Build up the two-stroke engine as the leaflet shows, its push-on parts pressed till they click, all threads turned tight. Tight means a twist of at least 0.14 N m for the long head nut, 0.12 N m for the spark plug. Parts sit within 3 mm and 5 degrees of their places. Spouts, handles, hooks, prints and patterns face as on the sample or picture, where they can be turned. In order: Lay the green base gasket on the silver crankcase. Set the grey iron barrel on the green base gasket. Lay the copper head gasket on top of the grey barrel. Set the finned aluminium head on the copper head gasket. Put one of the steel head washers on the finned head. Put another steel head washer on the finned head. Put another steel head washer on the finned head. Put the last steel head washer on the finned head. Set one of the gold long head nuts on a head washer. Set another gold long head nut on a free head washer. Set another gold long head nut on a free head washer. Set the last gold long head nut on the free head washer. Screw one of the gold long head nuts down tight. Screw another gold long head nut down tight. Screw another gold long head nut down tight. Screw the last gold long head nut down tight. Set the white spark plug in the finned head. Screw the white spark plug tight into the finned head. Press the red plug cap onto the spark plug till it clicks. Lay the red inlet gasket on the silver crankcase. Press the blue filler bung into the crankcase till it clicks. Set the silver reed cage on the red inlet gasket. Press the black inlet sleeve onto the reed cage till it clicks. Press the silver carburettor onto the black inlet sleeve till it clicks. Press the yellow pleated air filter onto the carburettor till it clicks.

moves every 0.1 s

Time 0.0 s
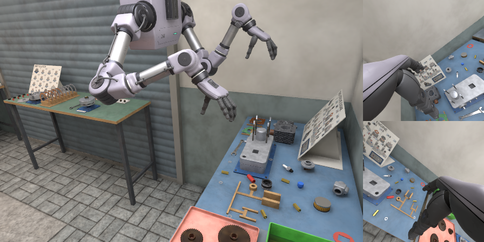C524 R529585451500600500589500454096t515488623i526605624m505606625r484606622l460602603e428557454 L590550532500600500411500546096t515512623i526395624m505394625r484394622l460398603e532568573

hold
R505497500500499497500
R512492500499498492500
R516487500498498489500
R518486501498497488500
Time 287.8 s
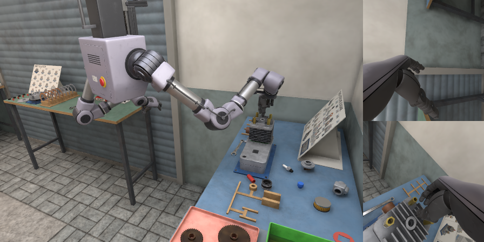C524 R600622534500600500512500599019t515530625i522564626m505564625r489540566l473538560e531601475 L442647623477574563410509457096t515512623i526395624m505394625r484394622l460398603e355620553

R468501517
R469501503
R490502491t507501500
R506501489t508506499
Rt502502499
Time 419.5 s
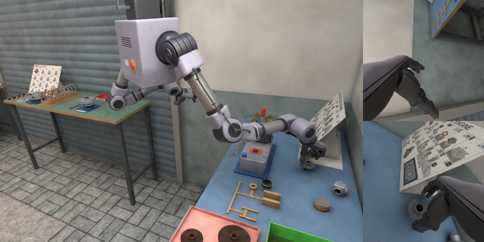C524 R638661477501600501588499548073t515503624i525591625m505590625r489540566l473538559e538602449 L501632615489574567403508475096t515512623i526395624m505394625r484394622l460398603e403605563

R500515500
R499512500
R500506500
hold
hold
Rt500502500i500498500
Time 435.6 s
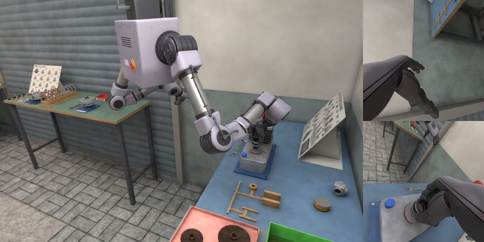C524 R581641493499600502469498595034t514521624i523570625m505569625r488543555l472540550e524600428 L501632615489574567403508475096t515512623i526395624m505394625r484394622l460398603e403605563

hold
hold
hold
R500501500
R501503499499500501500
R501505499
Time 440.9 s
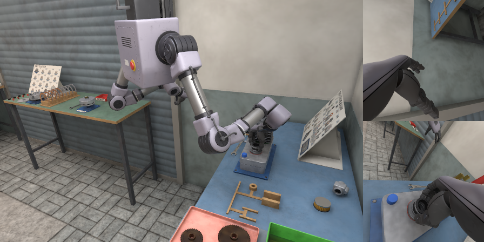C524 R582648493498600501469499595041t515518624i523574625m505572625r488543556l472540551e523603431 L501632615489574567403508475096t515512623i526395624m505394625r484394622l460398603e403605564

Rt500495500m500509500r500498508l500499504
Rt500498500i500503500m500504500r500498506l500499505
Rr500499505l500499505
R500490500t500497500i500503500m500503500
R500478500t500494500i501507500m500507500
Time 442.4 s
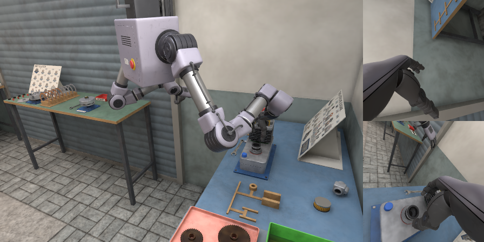C524 R581631493498600501469499595065t515507624i524587625m505587625r489540566l473538559e528595425 L501630615489574567403508475096t515512623i526395624m505394625r484394622l460398603e403603564

R500476500e501478498 L500476500e500479502
R500475500e502477498 L500475500e501480502
R500477500e501478499 L500478500e501480501
R500484500e498482502 L500484500e500480498
R500492500e497488504 L500491500e500484496
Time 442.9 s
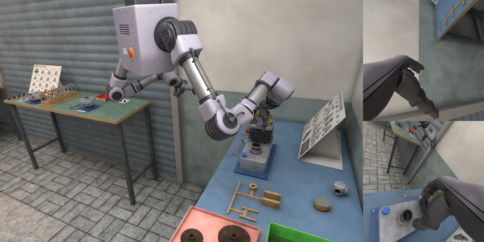C524 R582620493498600501469499595065t515507624i524587625m505587625r489540566l473538559e528583424 L501619615489574567403508475096t515512623i526395624m505394625r484394622l460398603e403592564

hold
hold
hold
hold
hold
B498499502
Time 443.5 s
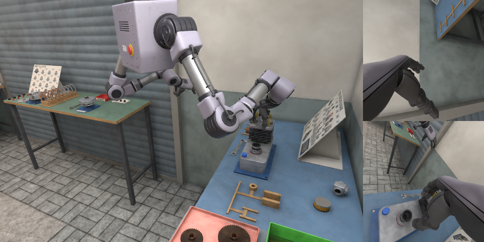C524 R582619493498600501469499595065t515507624i524587625m505587625r489540566l473538559e528582425 L501617615489574567403508475096t515512623i526395624m505394625r484394622l460398603e403590563

B494496507
B489491514
B484486522
B480482528
B475479535
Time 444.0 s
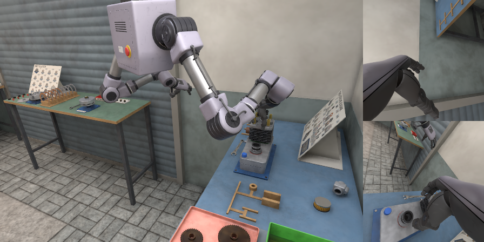C524 R580619492498600501463499593065t515507624i524587625m505587625r489540566l473538559e530582421 L492617610485574566405508469096t515512623i526395624m505394625r484394622l460398603e397590552

B470475541
B466471547
B463468550
B459464557
B457461560
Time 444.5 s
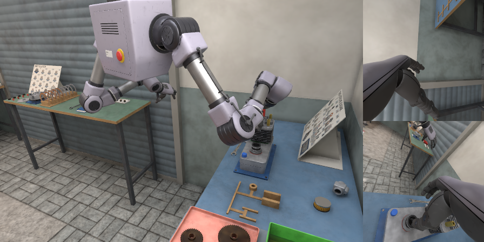C524 R574619490498600500447499585065t515507624i524587625m505587625r489540566l473538559e538582411 L466617590474574562412508453096t515512623i526395624m505394625r484394622l460398603e383590516

B453458566
B451456569
B450454571
B449453572
B448452574
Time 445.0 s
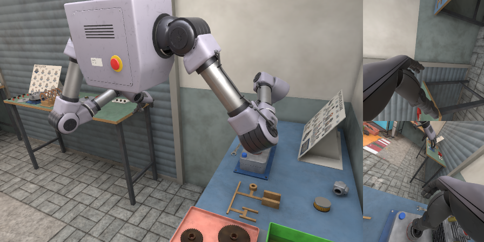C524 R567619485498600499426499568065t515507624i524587625m505587625r489540566l473538559e553582400 L437617553459574553427508432096t515512623i526395624m505394625r484394622l460398603e376590460

B447451575
B447452575
B447452575
B447451576
B449453572
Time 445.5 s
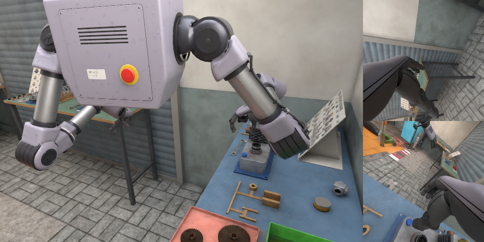C524 R560619477498600498410499544065t515507624i524587625m505587625r489540566l473538559e571582392 L417618506445574539450508414096t515512623i526395624m505394625r484394622l460398603e384590400

B450454571
B451456569
B455460564
B457462560
B460464556
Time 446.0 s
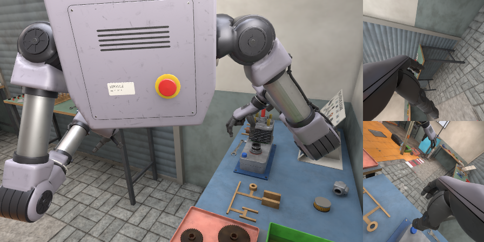C524 R557619470498600498402499520065t515507624i524587625m505587625r489540566l473538559e589582390 L410617462437574524473508404096t515512623i526395624m505394625r484394622l460398603e406590350

B464468550
B468472545
B472476539
B475480533
B480484527
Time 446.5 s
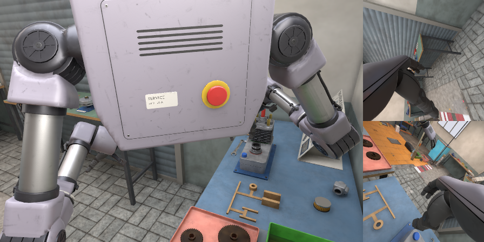C524 R556619465499600498400499504065t515507624i524587625m505587625r489540566l473538559e601582391 L413617432434574513489508401096t515512623i526395624m505394625r484394622l460398603e427590322

B485488520
B490492513
B495496507
hold
hold
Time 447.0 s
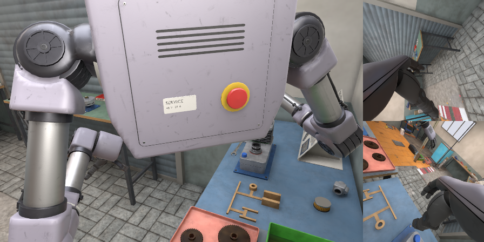C524 R555619464499600498400499499065t515507624i524587625m505587625r489540566l473538559e604582392 L414617424433574510494508401096t515512623i526395624m505394625r484394622l460398603e434590315

hold
hold
hold
R501501500500500499500
R509503497503500495500
R517507493506499491500
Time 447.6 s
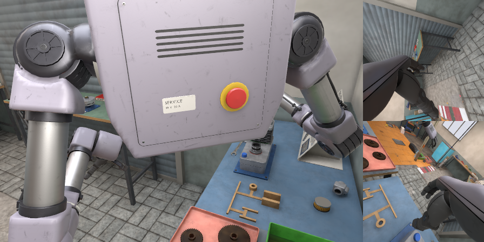C524 R557620463502600500400502499065t515507624i524587625m505587625r489540566l473538559e605582391 L414617425433574510494508401096t515512623i526395624m505394625r484394622l460398603e434590315

R523510490507498488500
R527512490508497485500
R528512490508496483500
R527512489507495483500
R526512490505493483500
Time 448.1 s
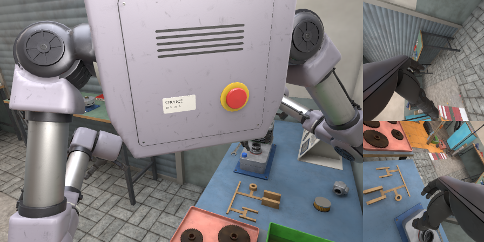C524 R572626459528595515404529495065t515507624i524587625m505587625r489540566l473538559e609580381 L414617424433574510494508401096t515512623i526395624m505394625r484394622l460398603e434590315

R526512490503492483500
R525512491502492482500
R525511490501492482500
R524511491500491483500
R524511491499490483500
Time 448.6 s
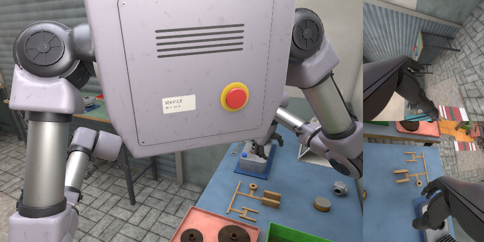C524 R587631454553581525420558483065t515507624i524587625m505587625r489540566l473538559e601586373 L414617424433574510494508401096t515512623i526395624m505394625r484394622l460398603e434590315

R523511491498489484500
R522511492497489484500
R523511492496489484500
R522511492496489485500
R522510492495489485500
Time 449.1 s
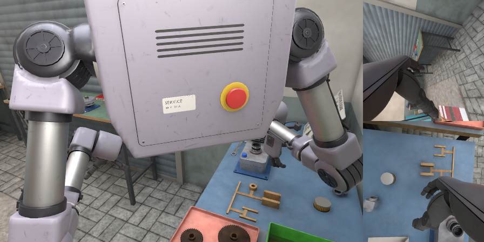C524 R600637450568565534446576465065t515507624i524587625m505587625r489540566l473538559e592590368 L414617424433574510494508401096t515512623i526395624m505394625r484394622l460398603e434590315

R521510493494489486500
R520510493493488486500
R521510492493488486500
R521510492492488487500
R521509493491488488500
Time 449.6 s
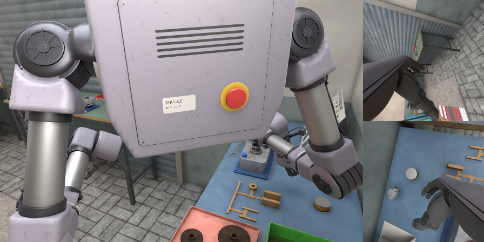C524 R613641446575551543477580445065t515507624i524587625m505587625r489540566l473538559e588592364 L414617424433574510494508401096t515512623i526395624m505394625r484394622l460398603e434590315

R519508494491489488500
R520509493491488488500
R519509492491488489500
R520508493490489489500
R519507494489489489500
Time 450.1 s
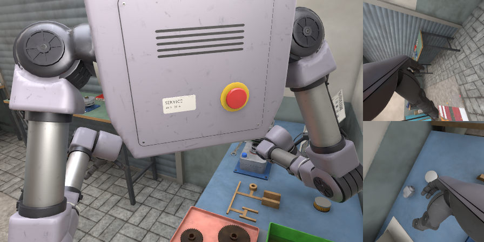C524 R623646443574543551507571430065t515507624i524587625m505587625r489540566l473538559e587592361 L414617424433574510494508401096t515512623i526395624m505394625r484394622l460398603e434590315

R519507494489488490500
R519508493489488490500
R519507493489489490500
R518507494488489491500
R519507494487489491500
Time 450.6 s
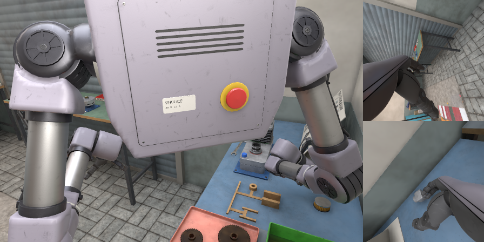C524 R634650440570541558535551421065t515507624i524587625m505587625r489540566l473538559e588591360 L414617424433574510494508401096t515512623i526395624m505394625r484394622l460398603e434590315

R519507494487489491500
R518507494488489491500
R518507494487489491500
R518506494487490492500
R517507494487490493500
